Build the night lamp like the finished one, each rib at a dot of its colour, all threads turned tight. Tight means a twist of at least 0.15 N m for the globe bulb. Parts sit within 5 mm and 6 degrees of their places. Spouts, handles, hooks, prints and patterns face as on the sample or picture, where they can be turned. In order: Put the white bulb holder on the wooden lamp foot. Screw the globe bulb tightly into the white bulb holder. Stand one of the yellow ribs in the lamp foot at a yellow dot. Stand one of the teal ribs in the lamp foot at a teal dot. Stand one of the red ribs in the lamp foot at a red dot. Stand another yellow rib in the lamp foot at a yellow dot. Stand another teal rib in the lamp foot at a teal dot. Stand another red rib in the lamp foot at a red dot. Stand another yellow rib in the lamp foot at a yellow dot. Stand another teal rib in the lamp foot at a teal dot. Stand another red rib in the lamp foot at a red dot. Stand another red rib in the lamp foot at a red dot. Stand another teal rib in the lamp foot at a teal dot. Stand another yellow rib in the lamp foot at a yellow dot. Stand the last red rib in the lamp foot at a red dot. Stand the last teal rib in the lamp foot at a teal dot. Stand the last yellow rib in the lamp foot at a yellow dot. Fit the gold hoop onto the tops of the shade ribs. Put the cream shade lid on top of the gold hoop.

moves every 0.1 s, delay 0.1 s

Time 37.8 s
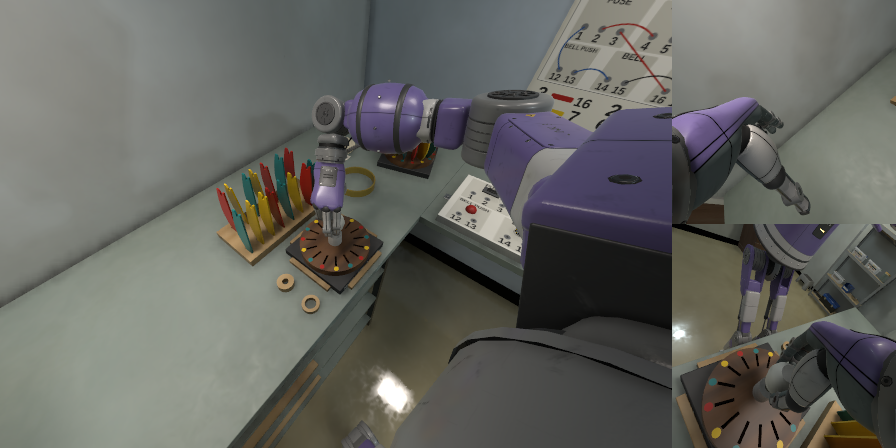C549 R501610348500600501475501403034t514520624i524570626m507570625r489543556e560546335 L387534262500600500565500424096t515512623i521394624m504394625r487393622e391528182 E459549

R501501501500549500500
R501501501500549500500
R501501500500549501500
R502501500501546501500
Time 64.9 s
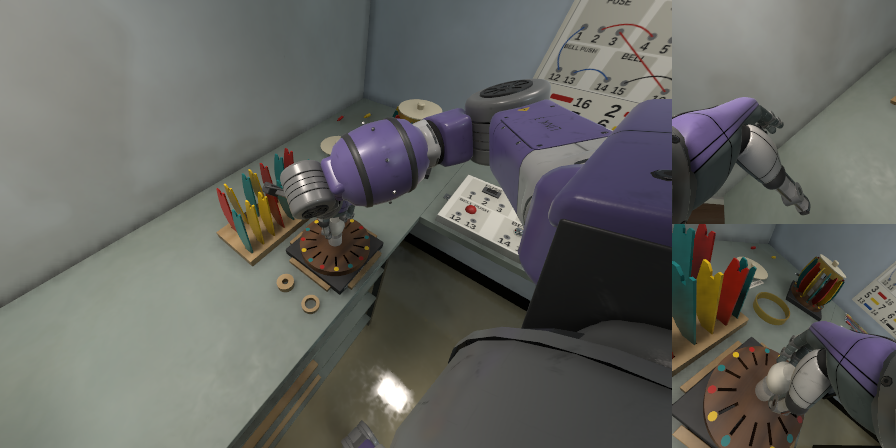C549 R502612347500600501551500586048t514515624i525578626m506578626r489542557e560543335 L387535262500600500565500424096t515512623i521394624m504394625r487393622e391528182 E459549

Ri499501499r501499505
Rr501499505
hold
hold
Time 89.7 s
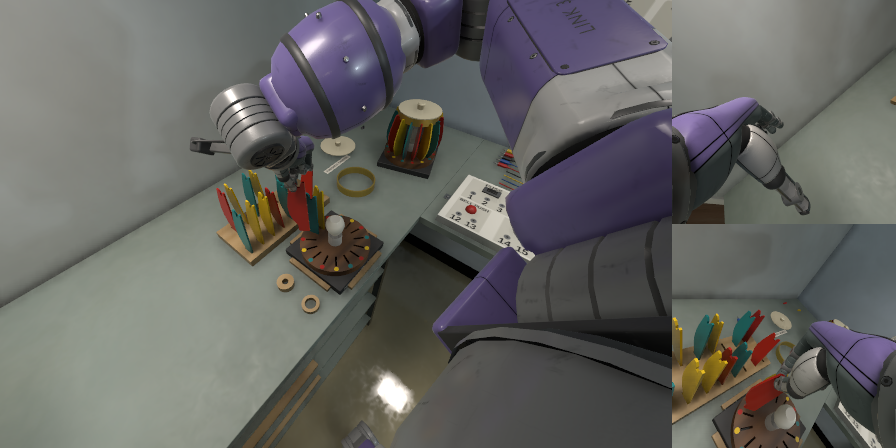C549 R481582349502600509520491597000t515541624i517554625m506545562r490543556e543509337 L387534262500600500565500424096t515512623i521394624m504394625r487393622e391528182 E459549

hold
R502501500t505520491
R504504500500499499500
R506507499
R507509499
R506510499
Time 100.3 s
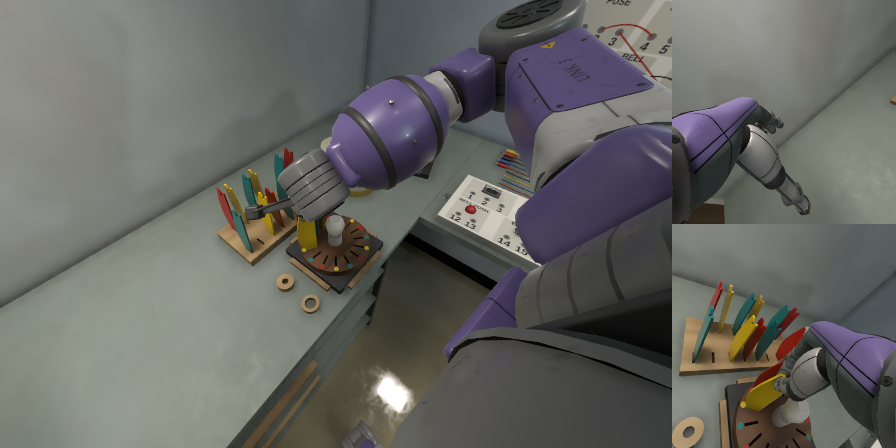C549 R485597342497599512479488597000t516540623i517552625m506545563r490543556e558524338 L387535262500600500565500424096t515512623i521394624m504394625r487393622e391528182 E459549

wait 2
R501504500t503516494i503482492
R501503500t501506498i501494498
R501501500t500499500i500501500
R501500500t500499500
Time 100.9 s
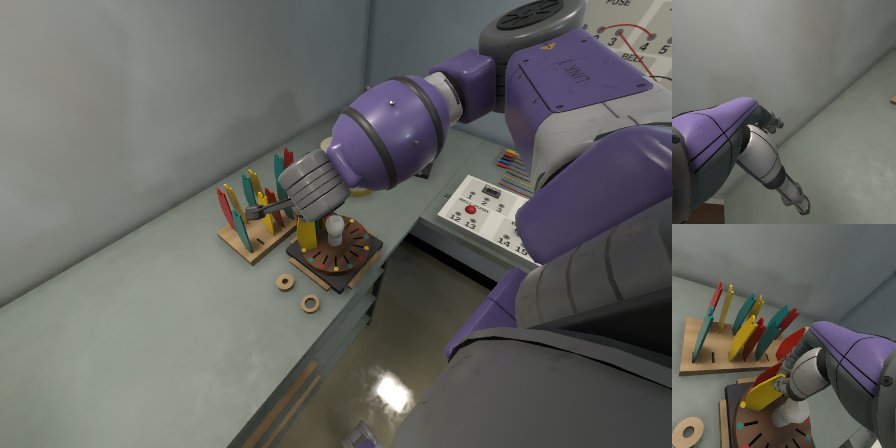C549 R485597342497599512479488597000t515539623i517553626m506545563r490543556e558524338 L387535262500600500565500424096t515512623i521394624m504394625r487393622e391528182 E459549

R501495500t500498500i499501500
R500488501t500498500i499502500
R497477502500501501500t500497500i499503500
R495471504499504501500
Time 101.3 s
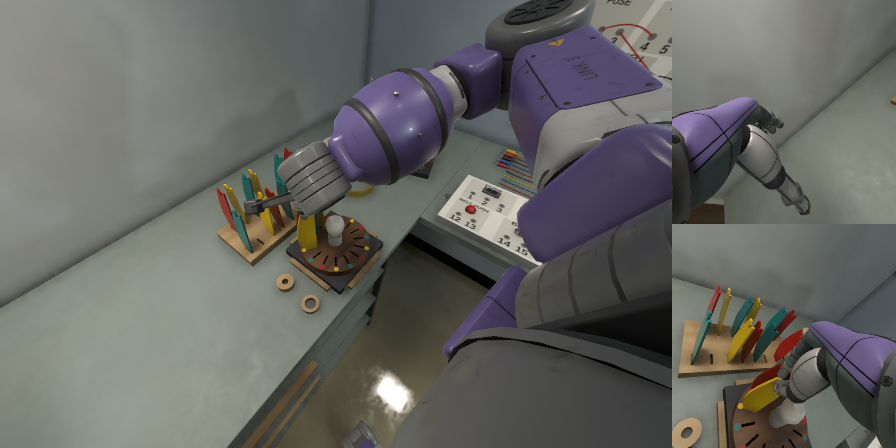C549 R485593342497599512479488597000t515537624i516555626m506545563r490543556e559524337 L387535262500600500565500424096t515512623i521394624m504394625r487393622e391528182 E459549

R487473511498509503500t500499500i500503500m500500502r500498503
R479482519498515505500i500503500m500498506r500499505e476488503
R470490527497522507500t500499501m500499504r500499505
R464497532497527509500m500499507r500499505
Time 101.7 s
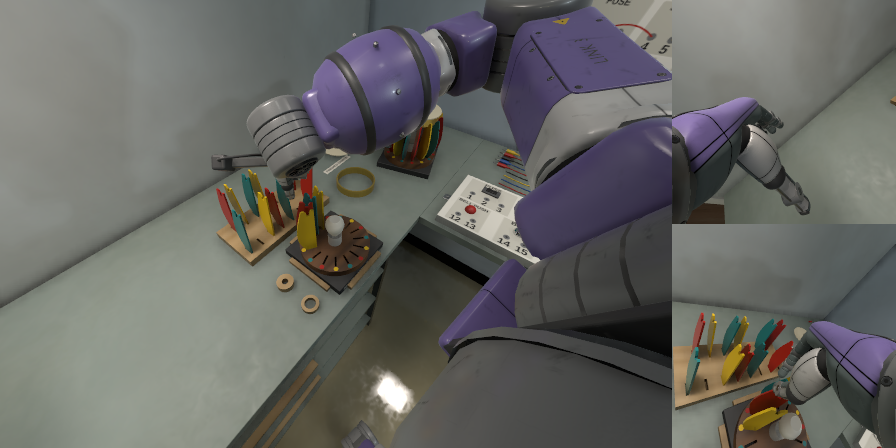C549 R478583348494599510496490599001t515535624i516559626m507544567r490542560e555519338 L387535262500600500565500424096t515512623i521394624m504394625r487393622e391528182 E459549

R461500535497529510500r500499505
R460500536499530511500m500500505r500499504e451505500
R460501535501530511500e450506497
R462501533502528511500m500500502r500499501e451510494
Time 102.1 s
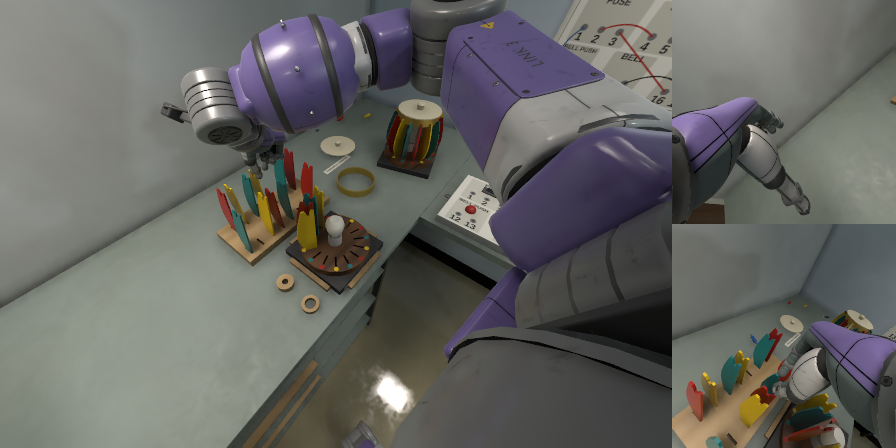C549 R461583363483598511541497591002t515534625i516560626m507543573r490541565e535520339 L387535262500600500565500424096t515512623i521394624m504394625r487393622e391528182 E459549

R466503529502524509500e455511491
R471505525503520508500e459510489
R481513517503514505500
R490518510503508503500
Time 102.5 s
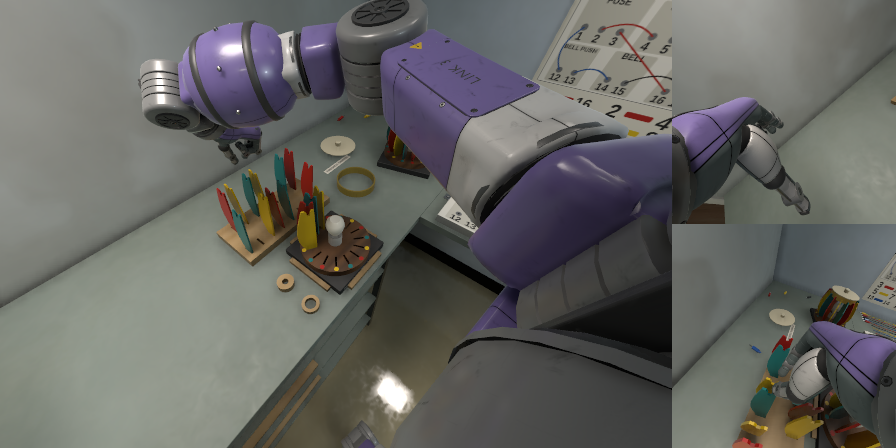C549 R447584375476595520569502572002t515534625i516560626m507543574r490540566e516524335 L387534262500600500565500424096t515512623i521394624m504394625r487393622e391528182 E459549

R496523505
R500526501
R500526500500500500500
R500521500t500503500i500497500
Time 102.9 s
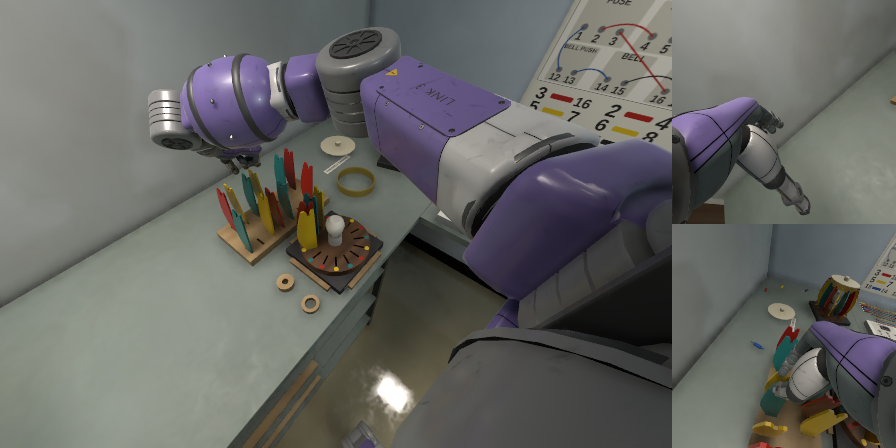C549 R446594377476594523572502569002t515534625i516560626m507543574r490540566e510530333 L387534262500600500565500424096t515512623i521394624m504394625r487393622e391528182 E459549

R500514500t500506500i500494500
R501509500
Rt500505500i501494500
R500501500t500501499i500497499
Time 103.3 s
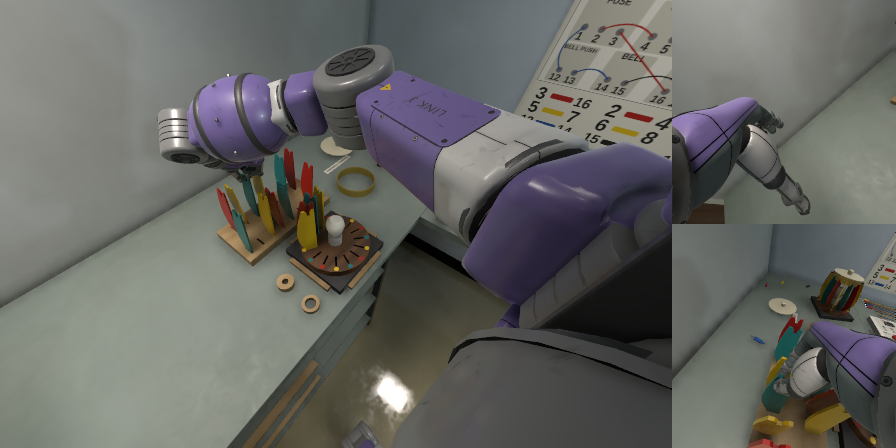C549 R446600377476594523572502569000t515538625i516555626m507543574r490540566e509534332 L387534262500600500565500424096t515512623i521394624m504394625r487393622e391528182 E459549

Rt501509496i502490496m500500499r500500499
R500501500t502518493i503482492m500500497r500500497
Rt502524490i504478490
R500497500t503523491m500500497r500500497
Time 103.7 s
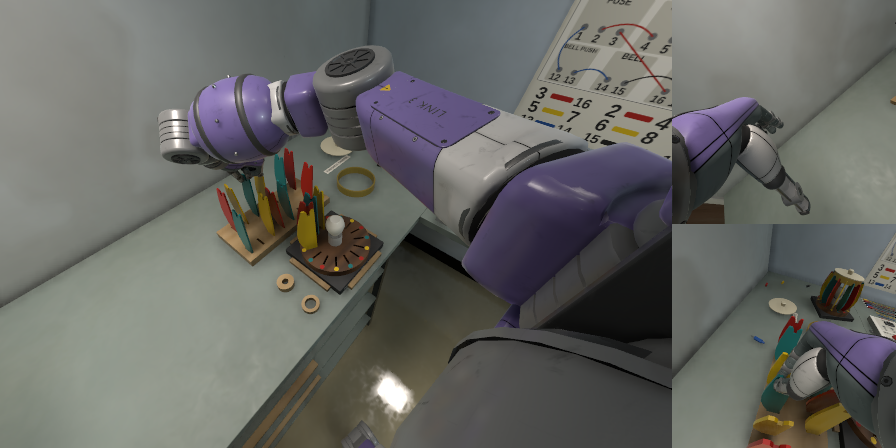C549 R446600377476594523572502569000t515540624i516553625m507543572r490540564e509534332 L387534262500600500565500424096t515512623i521394624m504394625r487393622e391528182 E459549

R500492500t503521491m500500497r500500497
R501483501m500500497e503488502
R502471502i504478489m500500497r500500497e505481503
R502459503e507477503
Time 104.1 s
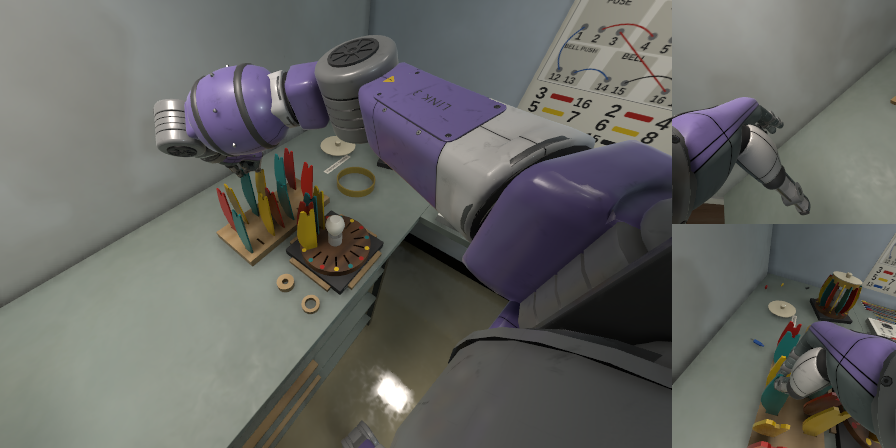C549 R446595377476594523572502569000t515540624i517553626m507543569r490540561e510532333 L387534262500600500565500424096t515512623i521394624m504394625r487393622e391528182 E459549

R503451503m500500497r500501497e507475502
R505447501500498500500e511474503
R508446497500494500500i504479490m500500497r500501498e519471504
R514447490500488499500e531470505
